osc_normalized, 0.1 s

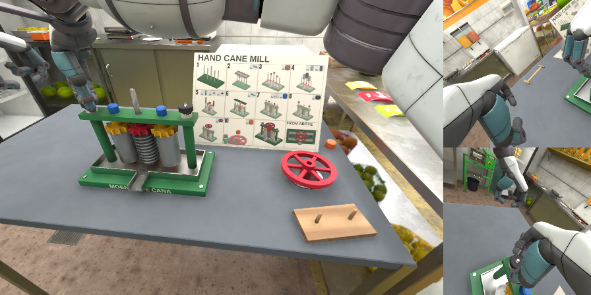R 680 387 212, -5 -1 -100, 74 67 -4, 37, tips 21 29 153, 33 86 155, 9 87 155. L 743 614 216, 0 0 -100, -97 26 0, 17, tips 25 -32 134, 25 -84 136, 9 -54 93. Base. Head 8 36. Camera 279 10 395, 80 11 -59, 13 -99 0

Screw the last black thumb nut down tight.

[0.000, 0.002, 0.000, 0.005, -0.007, 0.236, 0.38, 0.000, 0.000, 0.000, 0.000, 0.000, 0.000, 0.000, 0.000, 0.000, 0.000, 0.000, 0.000, 0.000, 0.000, 0.000, 0.71, 0.000, 0.000, 0.000, 0.000, 0.000, 0.000, 0.000, 0.000, 0.000, -0.002, 0.001, 0.001, 0.000, 0.000]
